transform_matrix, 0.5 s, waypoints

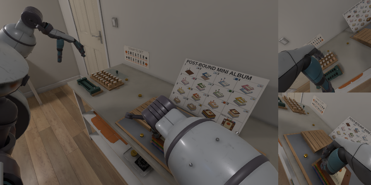R 597 -108 870, 2 2 -100, 86 51 2, 13, tips 22 43 152, 34 75 154, 8 77 153. L 490 527 1084, 0 0 -100, -100 0 0, 119, tips 21 14 152, 30 -130 154, 6 -130 154. Base. Camera 279 -374 1353, 53 65 -55, 76 -65 -3
right matrix: -0.509 0.861 0.015 0.597 0.861 0.508 0.021 -0.108 0.010 0.024 -1.000 0.870; gripper: 0.013; thumb: 0.022 0.043 0.152; index: 0.034 0.075 0.154; middle: 0.008 0.077 0.153
left matrix: 0.000 -1.000 0.001 0.490 -1.000 0.000 0.000 0.527 0.000 -0.001 -1.000 1.084; gripper: 0.119; thumb: 0.021 0.014 0.152; index: 0.030 -0.130 0.154; middle: 0.006 -0.130 0.154
base: 0.000 0.000 0.000

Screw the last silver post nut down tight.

right matrix: -0.478 0.878 0.020 0.596 0.878 0.478 0.020 -0.108 0.008 0.027 -1.000 0.870; gripper: 0.000; thumb: 0.032 0.071 0.141; index: 0.030 0.059 0.148; middle: 0.008 0.063 0.148
left matrix: -0.001 -1.000 0.001 0.490 -1.000 0.001 0.000 0.527 0.000 -0.001 -1.000 1.083
